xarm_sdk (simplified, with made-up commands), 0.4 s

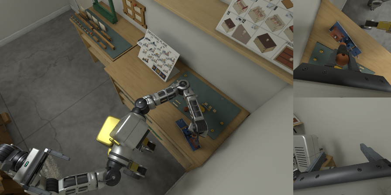R -39 -273 683, 97 6 -24, 8 -99 7, 110. L 428 217 191, 1 10 -99, -100 9 0, 31. Base. Camera 314 -164 1321, -23 41 -88, 93 37 -7
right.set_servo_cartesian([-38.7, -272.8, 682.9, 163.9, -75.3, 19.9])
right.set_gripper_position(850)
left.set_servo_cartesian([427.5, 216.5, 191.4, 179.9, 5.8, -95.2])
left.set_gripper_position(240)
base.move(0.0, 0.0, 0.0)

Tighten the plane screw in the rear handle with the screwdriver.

right.set_servo_cartesian([-38.8, -272.8, 682.8, 163.9, -75.3, 20.0])
left.set_servo_cartesian([428.7, 217.5, 191.9, 180.2, 5.9, -42.4])
left.set_gripper_position(3)
